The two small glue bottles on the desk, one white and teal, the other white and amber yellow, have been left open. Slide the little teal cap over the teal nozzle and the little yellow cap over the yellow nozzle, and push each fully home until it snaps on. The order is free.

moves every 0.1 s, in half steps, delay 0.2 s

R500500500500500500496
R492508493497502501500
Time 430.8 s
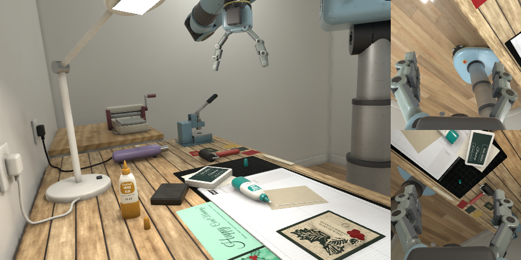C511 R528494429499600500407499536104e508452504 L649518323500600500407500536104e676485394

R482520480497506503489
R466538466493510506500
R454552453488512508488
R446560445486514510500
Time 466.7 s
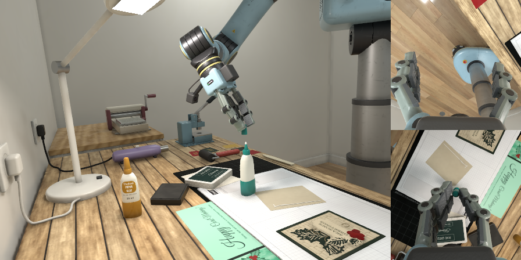C511 R526527405540587470442500419011e526475499 L649518323500600500407500536104e676485394

R501510496503500499500
R504522495505500498500
R504526495503500497500
R501524498
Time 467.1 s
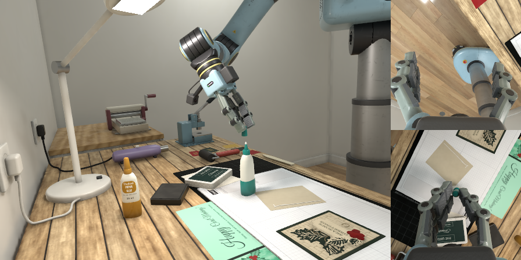C511 R526529405541587472442501419011e526476498 L649518323500600500407500536104e676485394

R500522500
R499522502
R500522500
R500522500
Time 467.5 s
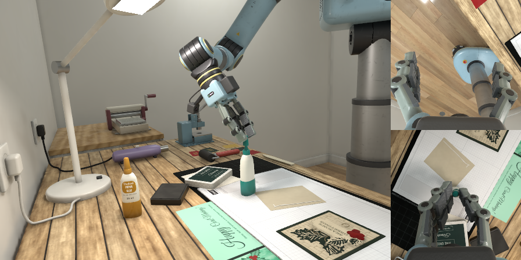C511 R526534404542586472442503419011e530479495 L649518323500600500407500536104e676485394

R500522500
R499528504
R499528504
R501522503
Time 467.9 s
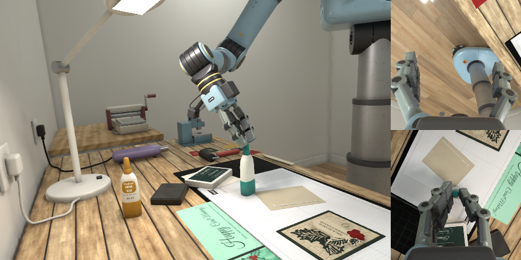C511 R526536404543586472442502419011e531480494 L650518324500600500407500536104e676485394

R501508503
R501496503
R502484501
R502476501
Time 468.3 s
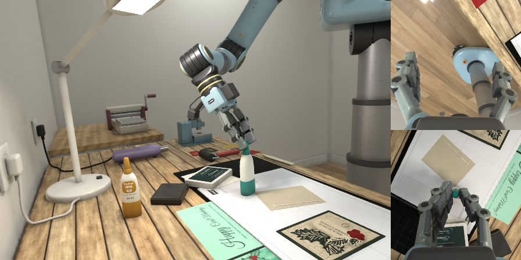C511 R526537404542586472442502419012e531481494 L649518323500600500407500536104e676485394

R500482500
hold
hold
hold
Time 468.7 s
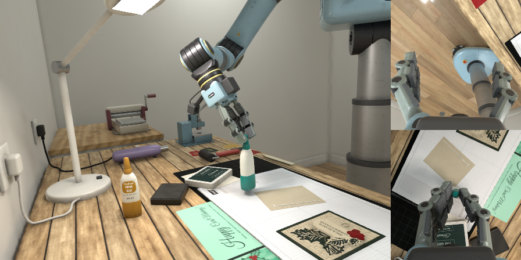C511 R526534404542587472442502419012e530479495 L649518323500600500407500536104e676485394

R502506501
R502512501
R500514500
R498512499500500500526
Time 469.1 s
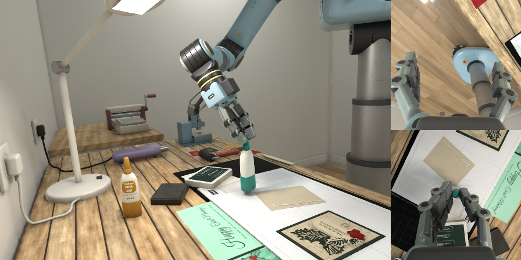C511 R526535404542586472442503419012e530480495 L649518323500600500407500536104e676485394

R499508502
hold
hold
hold
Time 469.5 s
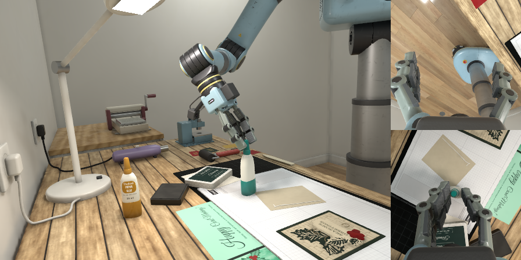C511 R526537405542586473442503419025e531481494 L649518323500600500407500536104e676485394

hold
R500496500
R492478505498502499500
R484466513495504496512
R481486521488510487500
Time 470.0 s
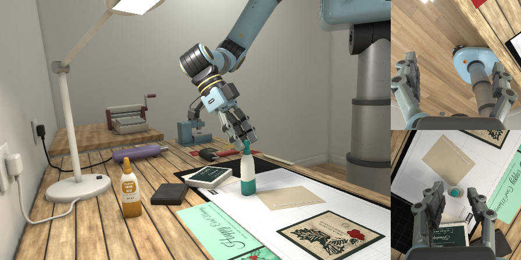C511 R526537405542586473442503419038e531481494 L649518323500600500407500536104e676485394

R482514525480516480522
R483534523477518476500
R483542521475518476513
R483544521474518477500
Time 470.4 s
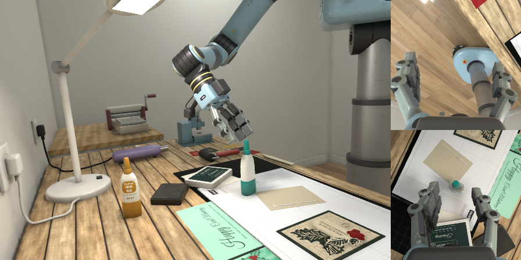C511 R523535408547580462436501423057e526474502 L649518323500600500407500536104e676485394

R485542522477518481509
R489534517482516485500
R493524512487510489500
R496512505494506493500
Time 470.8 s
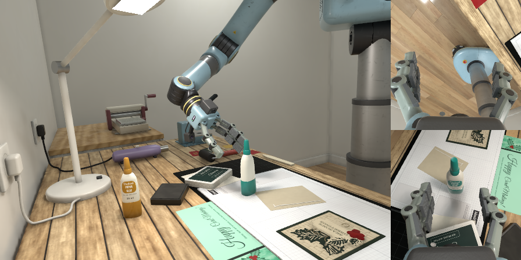C511 R519544413553562442427499432075e528474506 L649518323500600500407500536104e676485394

hold
hold
hold
R514506490
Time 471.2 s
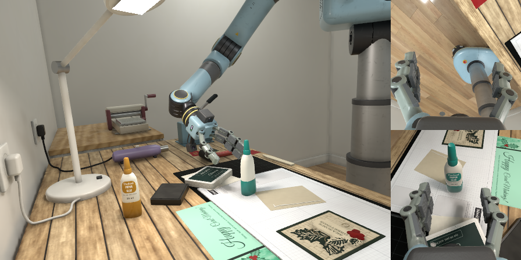C511 R518547414553555436423500436075e530476506 L649518323500600500407500536104e676485394

R527512480
R530518473500498500500
R528522472
R524524477
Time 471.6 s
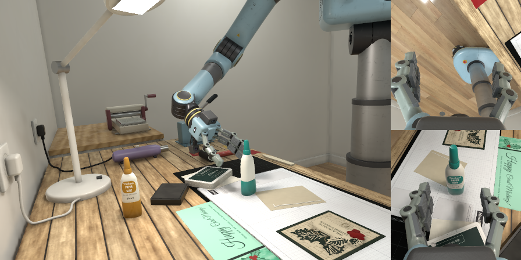C511 R521549412553556436423500436075e532478505 L649518323500600500407500536104e676485394

R518520481
R511512489
hold
hold
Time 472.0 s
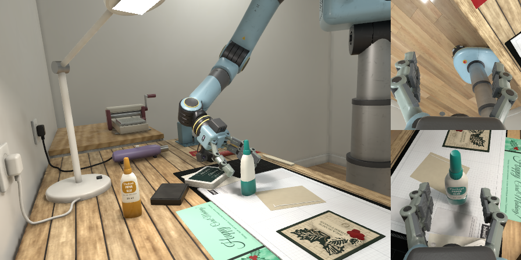C511 R526554407554555437424500435075e537483499 L649518323500600500407500536104e676485394

R499498502502500501460
hold
hold
hold
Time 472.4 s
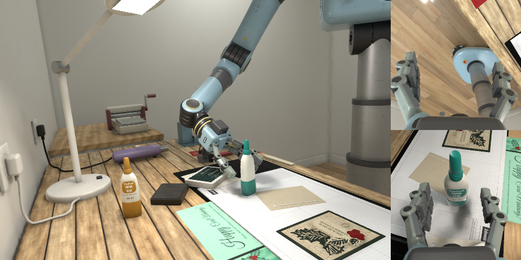C511 R526554406554556437424500435072e537483499 L649518323500600500407500536104e676485394

hold
hold
hold
R500500500499500502497
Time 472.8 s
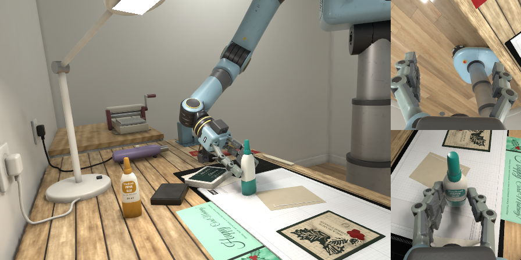C511 R526554406554556437424500435037e537483499 L649518323500600500407500536104e676485394

hold
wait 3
R499488502505502504500
R500478500512504509500
R501476498518504513500
